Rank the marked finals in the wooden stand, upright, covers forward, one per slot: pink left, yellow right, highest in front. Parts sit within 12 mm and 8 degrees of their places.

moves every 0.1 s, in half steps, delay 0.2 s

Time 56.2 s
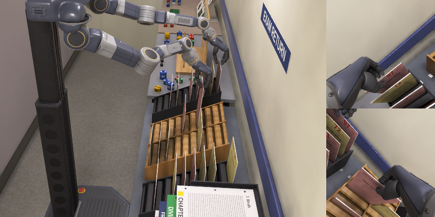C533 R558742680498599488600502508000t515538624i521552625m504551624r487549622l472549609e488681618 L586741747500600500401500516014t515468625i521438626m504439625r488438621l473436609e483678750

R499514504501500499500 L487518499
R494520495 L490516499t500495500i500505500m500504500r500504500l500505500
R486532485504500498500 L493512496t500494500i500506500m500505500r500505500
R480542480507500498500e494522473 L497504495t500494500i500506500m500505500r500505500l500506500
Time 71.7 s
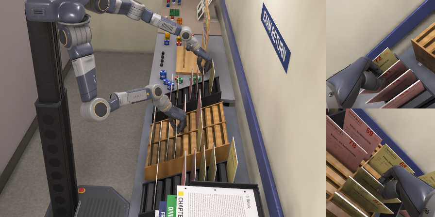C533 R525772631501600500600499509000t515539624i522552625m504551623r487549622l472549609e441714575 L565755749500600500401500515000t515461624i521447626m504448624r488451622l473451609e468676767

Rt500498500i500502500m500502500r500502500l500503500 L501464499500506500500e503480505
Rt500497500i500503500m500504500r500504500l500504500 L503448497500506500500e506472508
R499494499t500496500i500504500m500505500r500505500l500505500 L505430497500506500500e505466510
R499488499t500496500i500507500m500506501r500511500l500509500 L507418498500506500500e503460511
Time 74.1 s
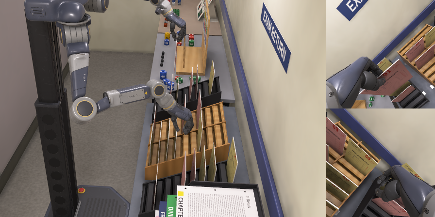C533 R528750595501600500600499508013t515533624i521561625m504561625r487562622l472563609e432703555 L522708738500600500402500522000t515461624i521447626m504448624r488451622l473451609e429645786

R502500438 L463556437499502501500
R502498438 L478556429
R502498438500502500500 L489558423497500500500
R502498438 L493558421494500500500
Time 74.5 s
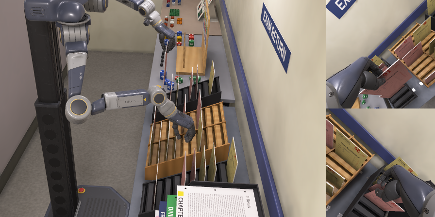C533 R529750581500600500600500507013t515533624i521561625m504561625r487562622l472563609e429699551 L511720726500600499403500523000t515461624i521447626m504448624r488451622l473451609e431656786

R502498438 L493558421494500500500e545584473
R501500439e499480480 L493558421494500500500e543580466
R501506448 L493558421494500500500e538580461
R500512457 L493558424494500500500e529578456
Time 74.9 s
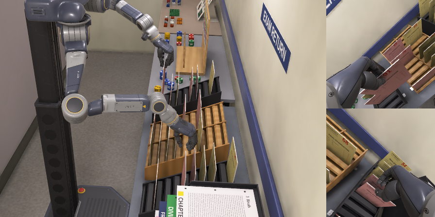C533 R530750567500600500600500506013t515533624i521561625m504561625r487562622l472563609e427695548 L510733708499600495403500523000t515461625i521447626m504448624r488451622l473451609e441675780

R498516469 L493554430493500499500e522570455
R499518480500502500500 L495548437493500499500e517560457
R500516492 L494540449e512546463
R499510499 L495532461497500500500e508534470
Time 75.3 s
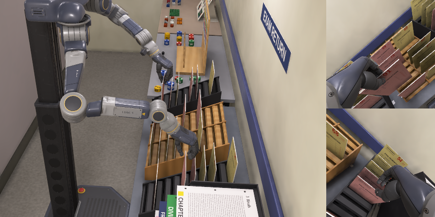C533 R531753558500600500600500506013t515533624i521561625m504561625r487562622l472563609e427694547 L509746691499600490403501523000t515461625i521447626m504448624r488451622l473451609e446691770

R496506502 L496522475497500500500e505524480
L496512486e504514487
L497504495e503506494
L499500499e501502499
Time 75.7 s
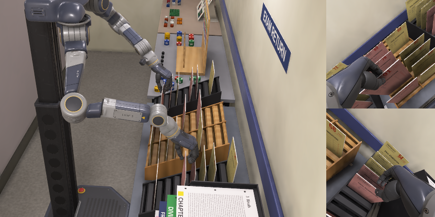C533 R531756557500600500600500505013t515533624i521561625m504561625r487562622l472563609e427695547 L509752683499599489403502522000t515461625i521447626m504448624r488451622l473451609e447697765

Le501500499
hold
R499498501
hold
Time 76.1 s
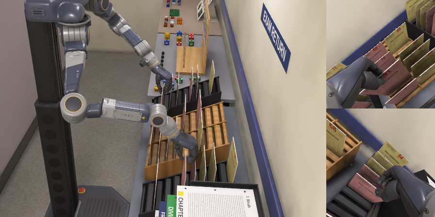C533 R531755557500600500600500505013t515533624i521561625m504561625r487562622l472563609e427695547 L509753682499599488403502522000t515461625i521447626m504448624r488451622l473451609e447697765

R499498504 L497500503
R499496504 L497500506
hold
hold
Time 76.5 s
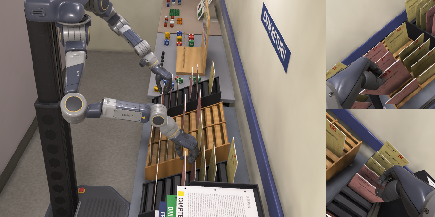C533 R531755558500600500600500505013t515533624i521561625m504561625r487562622l472563609e428695547 L509753683499599488403502522000t515461625i521447626m504448624r488451622l473451609e447697765

hold
R499506501 L497514497501496499500
R499512501 L495530493501494499500
R497518503500498500500 L494538495500494500500
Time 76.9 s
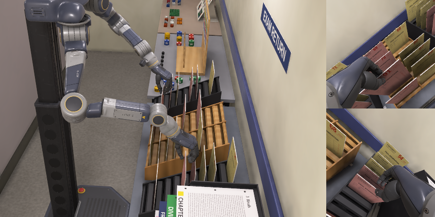C533 R531756558500600500600500505013t515533624i521561625m504561625r487562622l472563609e428695548 L509754682500599489402502521000t515461625i521447626m504448624r488451622l473451609e446698764

R497524503 L494538497500494500500
R495526503 L500528503
R490524502 L505518510
R486522501 L508512515
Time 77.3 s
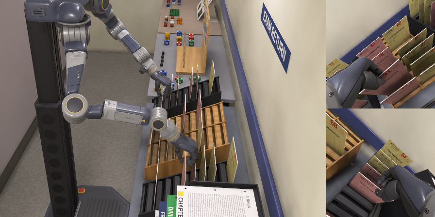C533 R531761558500600500600500506013t515533624i521561625m504561625r487562622l472563609e428697549 L509762682500599489402502518000t515461625i521447626m504448624r488451622l473451609e444702761

R483520501 L506510514t500489496m500501500
R487520502 L502514507501500499500
R492518500t500504500i500496500m500496500r500495500l500496500 L496522499503500500500
R494512500i500495500l500495500 L494534489506500500500e506516481
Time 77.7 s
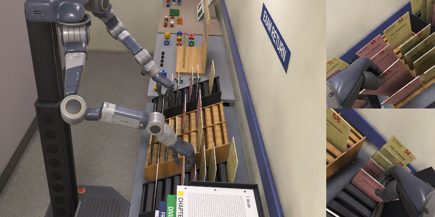C533 R528766558500600500600500506013t515533624i521561625m504561625r487562622l472563609e426699551 L510765684500599490402502518000t515460624i521447626m504448625r487450622l473451609e444702761

R497506500t500504500i500494500m500496500r500494500l500495500 L492542482507500498500
Rt500504500i500494500m500495500r500494500l501495500 L493546481508500500500
Rt500504500i500494500r500494500l501495500 L495546482510500501500
Rt500504500m500495500l500495500 L496538486508500500500
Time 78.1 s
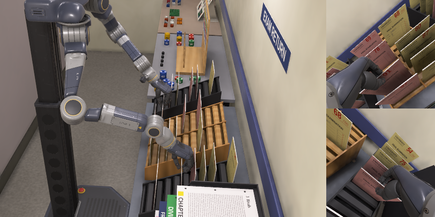C533 R528768558500600500600500506003t515537624i521555626m504556625r487555622l472557609e426700551 L509774681500600495402501518000t515460624i521447626m504448625r487450622l473451609e444706756

Rt500502499i500497499m500501500r500496500l500495500 L497528489507500498500
Rt500506497i500495497m500500499 L497514495
Rt501511496i499494497m500500499
Rm500498499r501498499
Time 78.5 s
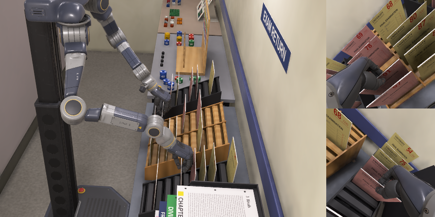C533 R528768558500600500600500506000t515538624i521553626m504554625r487550622l472551609e426700551 L509781678500600500402500518000t515460624i521447626m504448625r488450622l473451609e444710750

Ri499493498r501497499l500499500
Lt500492497i500507497
R499490501i500492497r500498499 Lt500497499i500502499m500501500r500501500
R500482503500498500500r500498499 Lt500501500i500499500m500499500r500499500l500499500
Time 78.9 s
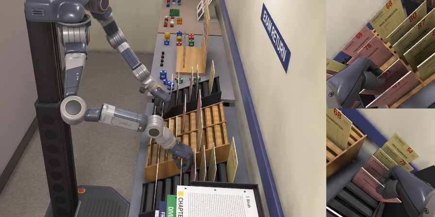C533 R528768558500600500600500506000t515539624i521553626m504552624r488549622l472550609e426700551 L509781678501600500402501518000t515461624i521447626m504448625r488450622l473451609e444710750

R501468501500496500500 Lt500502500i499498500m500497500r500497500l500498500
R504452501500494500500e506474478 Lt500503500i500497500m500496500r500496500l500496500
R506434500500494500500 L499494501t500504500i500496500m500495500r500495500l499495500
R506422503501494501500 L499486501t500505500i500493500m500494500r500492499l499490500
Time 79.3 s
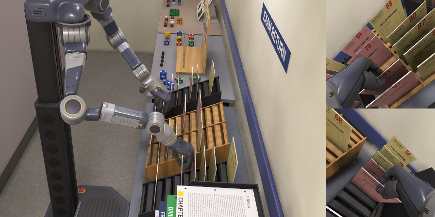C533 R529761558500600500600500509000t516539624i521553626m504552624r487549622l472550609e426697549 L509781678501600500402501518003t515463624i520445626m504445625r487448622l473449609e444710750

R509416502500494500500 L499476501m500495500r500492500
R509418505 L500466503i500497499r500494500l499492500
R506426514500498500500e513468479 L500452503l501495500
R504436525e516470482 L499442501
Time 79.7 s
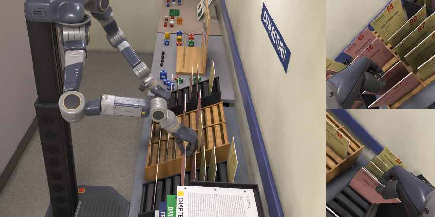C533 R531744559500600500599500513000t516539624i521553626m504552624r487549622l472550609e428690544 L509776678501600500402501518014t515468624i520438626m504439625r487439622l471439609e445709752

R504444541e518478489 L499440504
R503450554 L499440507
R502452566 L501442514
R502452579 L501444520
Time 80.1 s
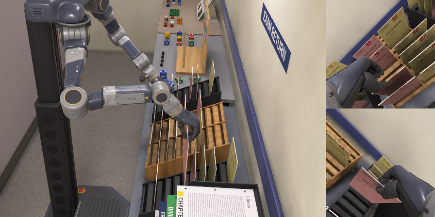C533 R532731567500600500599500513000t516539624i521553626m504552624r487549622l472550609e431685541 L509763679501600500402501518014t515468624i521438625m504439625r487438622l473436609e447707755

R502450585e544484502 L503446527e508476524
R502450588e551480503 L505450534e507472528
R502450588e557480508 L505454539500498500500
R503448586e562480512 L504460544
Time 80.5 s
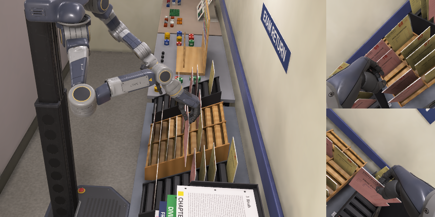C533 R533720585500600500599500513000t516539624i521553626m504552624r487549622l472550609e440682542 L510751684501600500402501518014t515468624i521438625m504439625r487438622l473436609e448702760

R503448586e569476516 L505470548
R506448583e572474522 L506480554
R516448576e572472527 L507486558
R528450565e573468533 L509492562
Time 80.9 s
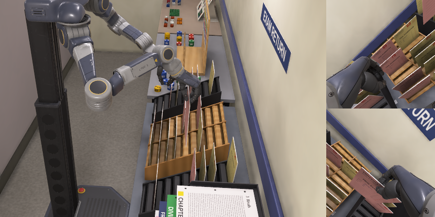C533 R534709604500600500599500513000t516539624i521553626m504552624r487549622l472550609e455677545 L512744695501600500401501517014t515468624i521438625m504439625r487438622l473436609e444695767

R541454550e567464533 L509494562
R553460540e561466536 L509494562
R565470529e556470539 L508494560500498500500
R571482526e551476543 L508496560
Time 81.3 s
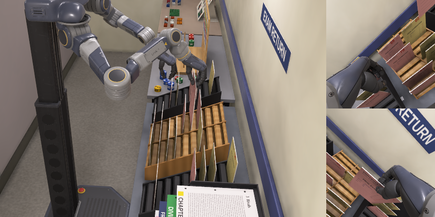C533 R544699616500600500599500513000t516539624i521553626m504552624r487549622l472550609e470669553 L514742709501600500401501517014t515468624i521438625m504439625r487438622l473436609e438687775

R565498532e547486547 L508496560
R555512541e541498550 L508496560
R540526554e537502552 L509500559
R525536568e534506555 L509506556
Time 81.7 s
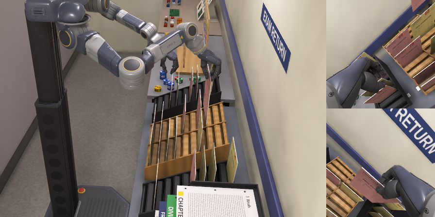C533 R558698623499600500599501513000t516539624i521553626m504552624r487549622l472550609e480665563 L517742722500600500401500516014t515468624i521438625m504439625r487438622l473436609e432679780

R513542579499500499500e533512562 L506516554
R505544588496500499500e532510569 L506524551
R502546593496500499500e530510575 L507530549500498500500
R502546593496500499500e527508581 L505534548
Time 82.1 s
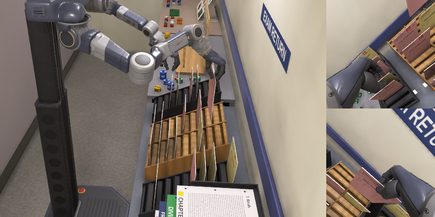C533 R563707641499600498599501513000t516539624i521553626m504552624r487549622l472550609e488667577 L519745735500600500401500516014t515468624i521438625m504439625r487438622l473436609e429673782

R501546592496500499500e523508585 L505536548
R501544592496500499500e519506592 L507536546
R501542586496500499500e514504593 L506538538
R501538576496500499500e506504589 L505538531
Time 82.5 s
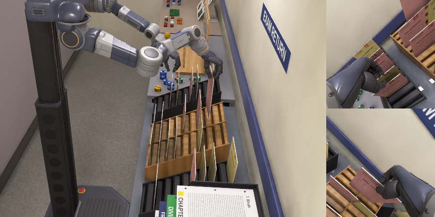C533 R564718662499600495599501513000t516539624i521553626m504552624r487549622l472550609e493669596 L521754746500600500401500516014t515468624i521438625m504439625r487438622l473436609e430671783

R499530561496500499500e501502576 L500536521
R498522547 L499530513
R497512530 L500520503
R497508516r501497498 L499512499
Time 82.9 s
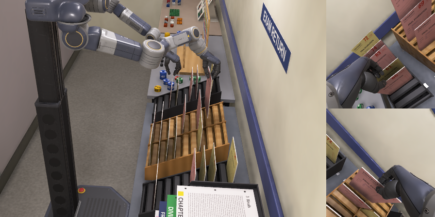C533 R565726677499600491599502513000t516539624i521553626m504552624r487549622l472550609e493669612 L522762752500600500401500515014t515468624i521438625m504439625r487438622l473436609e432672782

L497504497
hold
Rr500499499
hold
